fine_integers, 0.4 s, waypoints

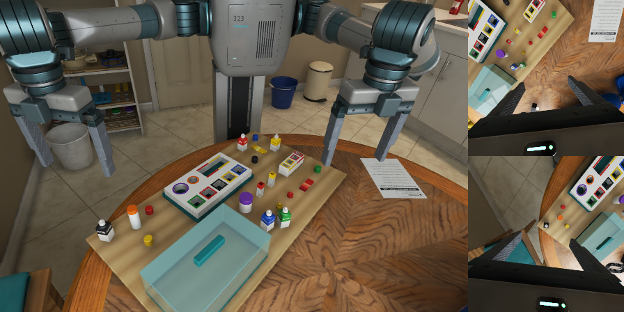R 647 -480 1014, 0 0 -100, 35 94 0, 128. L 710 91 1023, 0 0 -100, 0 100 0, 114. Camera 1129 -252 1382, -78 15 -61, 17 99 3
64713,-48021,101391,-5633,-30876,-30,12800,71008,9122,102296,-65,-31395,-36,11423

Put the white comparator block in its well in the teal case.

64709,-48019,101397,-5634,-30874,-26,12800,57473,8600,93053,-6914,-30660,-37,4971
